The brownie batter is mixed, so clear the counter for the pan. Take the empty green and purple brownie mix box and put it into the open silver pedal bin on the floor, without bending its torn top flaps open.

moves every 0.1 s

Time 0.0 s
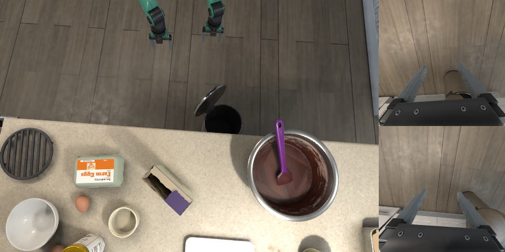C579 R465768413500600500600500497080e439664449 L532781434500600500600500497080e516677474

hold
R500498500e500498500 L500498500
R500492500e500492500 L500492500e500492500
R500483500e500484500 L500483500e500483500
R500475500e499478501 L500475500e499477502
R500468501e503470496 L500468500e498474506
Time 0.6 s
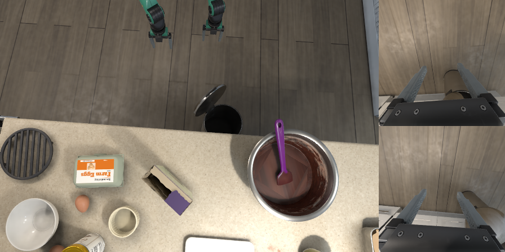C579 R465763413500600500600500497080e439659449 L532776434500600500600500497080e516673475

R500468501e503469496 L500468500e498473505
R500469501e503469496 L500470500e499473503
R499469501e501470498 L500470500e500472501
R499469501e501471498 L500471500e500473501
R499470501e501471499 L500471500e500472501
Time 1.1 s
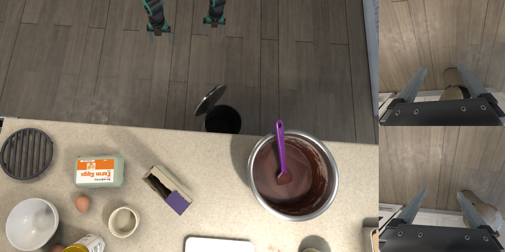C579 R465750413499600501600501497080e440646448 L532763434500600499600500497080e515660476

R499472501e498474502 L500473500e501472497
R499478501e498476503 L500479500e503473493
R499487501e499484502 L500488500e502483494
Re500493500 L500495500
hold
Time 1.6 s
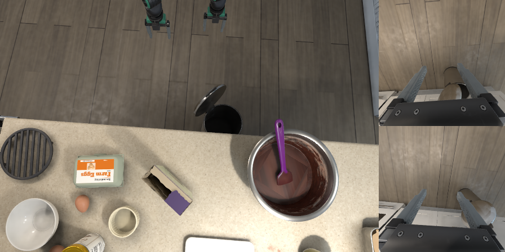C579 R465742414500600500600500497080e439637448 L532755434500600500600500497080e516651474

hold
hold
hold
B500501497
B501505491
B501509483
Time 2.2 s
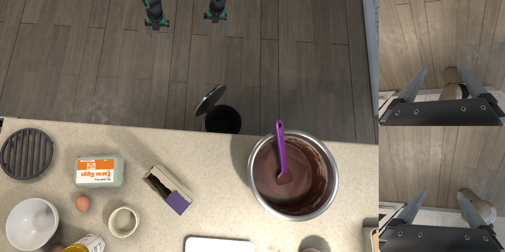C579 R465742413500600500600500496080e440638449 L532755434500600500600500496080e516651474

B502513474
B503516466
B504520459
B504524452
B504527445
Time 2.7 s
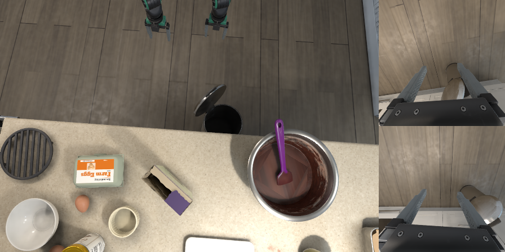C579 R465742412500600500599500483080e445638450 L535755423500600500599500483080e524651465

B505530439
B506532434
B507535429
B508537424
B508539420
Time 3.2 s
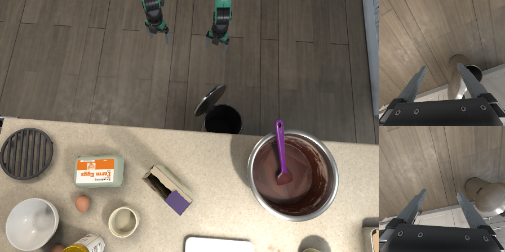C579 R465742409500600500591500460080e454638451 L535755403500600500591500460080e535651446

B509540418
B509541416
B509542414
B509542413
B509542413
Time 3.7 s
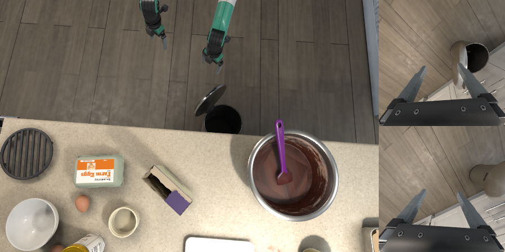C579 R463742405500600500577500436080e466638448 L529755380500600500577500436080e541651419

B509541414
B508541416
B508540419
B508538422
B508536425
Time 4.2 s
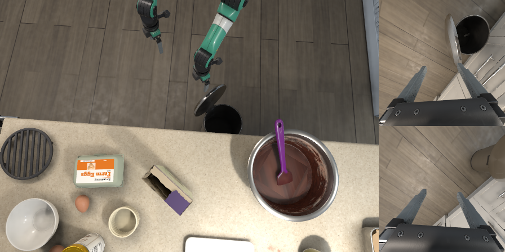C579 R461742402500600500552500414080e476638442 L515755356500600500552500414080e539651392

B507534430
B506532435
B505529441
B504526447
B505522454
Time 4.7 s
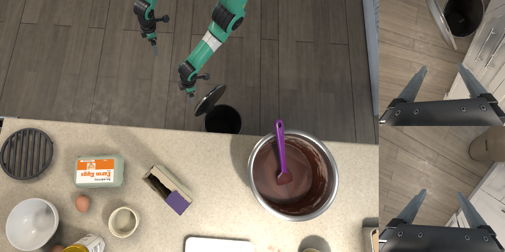C579 R458742400500600500531500405080e482638436 L500755344500600500531500405080e533651373

B506518462
B506514469
B504510477
B502507485
B501503493
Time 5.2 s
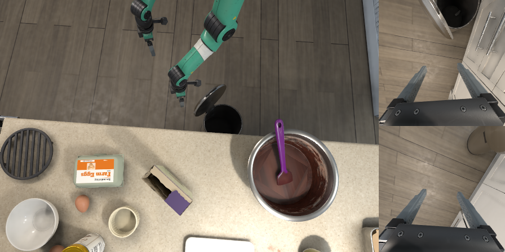C579 R455742400500600500521500402080e483638433 L492755339500600500521500402080e527651365

hold
hold
hold
hold
hold
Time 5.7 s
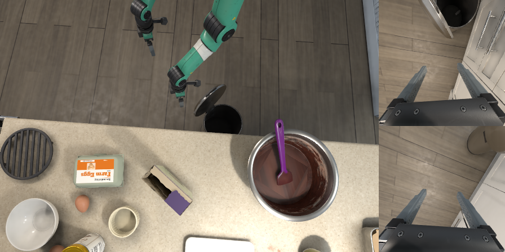C579 R455742400500600500520500402080e483638433 L491755339500600500520500402080e527651365

L493495499500496505500
L485490498500491510500
L475482497501484516500
L468475496502480521500
L463466495503476526500
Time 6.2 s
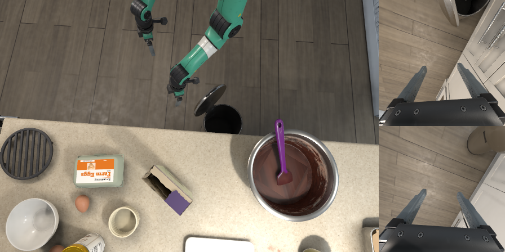C579 R455742400500600500520500402080e483638433 L482748338480598499538507408080e532651368

L461458494503474529500
L461451492504473531500
L462445490505473532500
L464440488505473533500
L467436486506473533500
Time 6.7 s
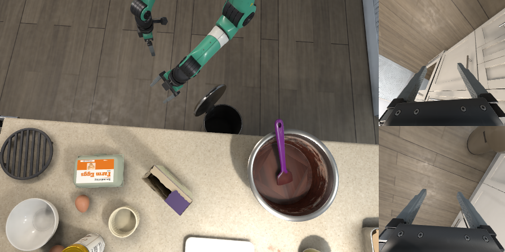C579 R455742400500600500520500402080e483637433 L466726334441580487562535430080e542650378

L469432485506474534500
L472429482507475534500
L475426480507476535500
L478425478508476535500
L482424476508477536500
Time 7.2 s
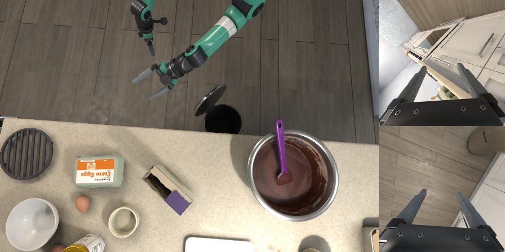C579 R455742400500600500520500402080e483637433 L455695325417545466556572459080e549648384

L486425474509477536500
L490426470510478536500
L492428467510478536500
L495432462510478535500
L497436460510478535500
